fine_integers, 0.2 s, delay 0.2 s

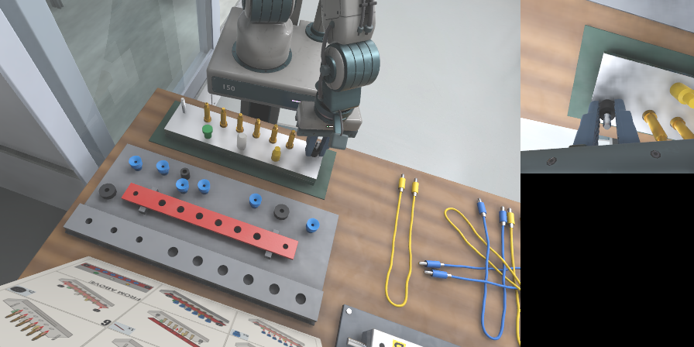R 386 170 41, -1 0 -100, 21 -98 0, 17. Camera 812 80 588, -53 -2 -85, -18 98 9
38638,17005,4061,-31236,-3351,128,1689

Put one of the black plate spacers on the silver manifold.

38644,17020,3962,-31235,-3353,110,2989
